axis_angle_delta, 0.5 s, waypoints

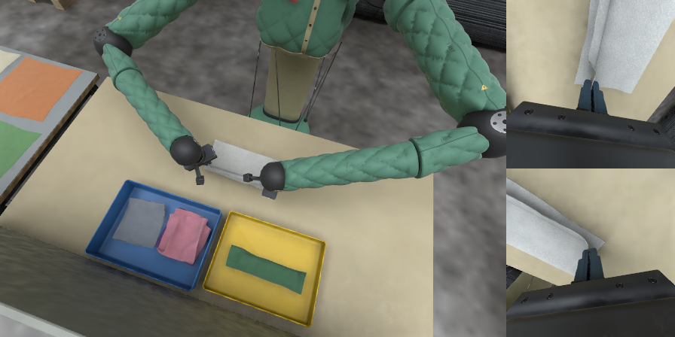R 679 -173 36, -30 4 -95, 65 -72 -24, 2. L 687 91 37, -24 0 -97, -97 1 24, 2. Base. Camera 988 84 847, -39 -9 -92, -31 95 4

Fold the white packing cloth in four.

right position: 0.1 0.0 -0.3; rotation: -0.74 0.42 -0.53 0.3; gripper: 0.0
left position: 0.1 0.0 -0.4; rotation: 0.76 -0.61 0.23 0.1; gripper: 0.1
base: 0.0 0.0 0.0
